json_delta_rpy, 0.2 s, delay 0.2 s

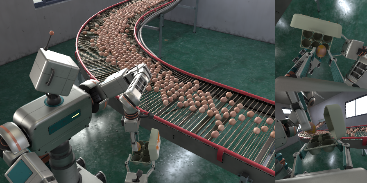R 581 121 1034, -50 87 0, 87 50 -1, 103. L 549 117 1117, 5 5 -100, 52 -86 -2, 40. Camera 1212 -642 2061, -55 64 -53, 77 64 -2

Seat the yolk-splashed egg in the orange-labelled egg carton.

{"right": {"position": {"x": 0.0, "y": -0.1, "z": 0.0}, "grip": 0.69}, "left": {"position": {"x": 0.9, "y": -0.2, "z": -0.3}, "grip": 0.25}}
